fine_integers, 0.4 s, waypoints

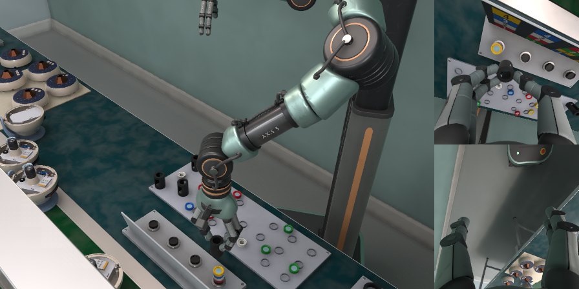R 432 -236 266, 0 0 -100, 0 100 0, 126, tips 0 -75 146, 12 74 147, -12 74 147. L 217 561 107, 0 -1 -100, 97 -23 0, 21, tips 0 19 145, 12 -21 147, -12 -17 146. Base. Camera 61 1229 893, 18 -77 -61, -97 -23 1
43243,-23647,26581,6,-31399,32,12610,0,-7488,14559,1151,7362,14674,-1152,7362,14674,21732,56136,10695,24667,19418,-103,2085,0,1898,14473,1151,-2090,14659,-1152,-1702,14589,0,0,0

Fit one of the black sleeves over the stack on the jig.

43254,-23689,26563,6,-31407,21,12610,0,-7487,14560,1151,7360,14675,-1152,7360,14675,20530,60081,9768,21417,23001,22,618,0,1098,14223,1152,-1044,14345,-1152,-1352,14489,15,-21,0
